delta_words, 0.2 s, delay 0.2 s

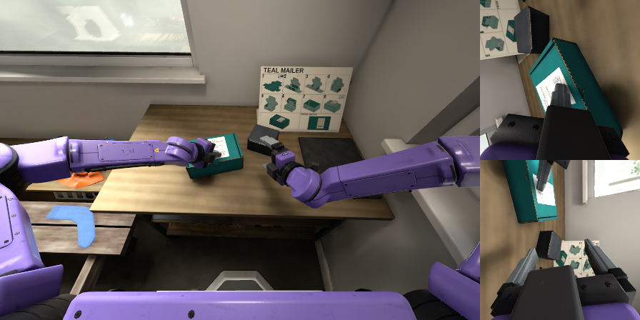R 89 450 380, -39 37 84, -15 -93 34, 94. L -92 535 448, 42 71 56, -41 71 -58, 0. Base. Head 0 52. Camera 634, 0 79 61, 100 0 0

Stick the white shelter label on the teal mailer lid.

R right 0 L left 25 up 51 near 6 open 41 B500500500
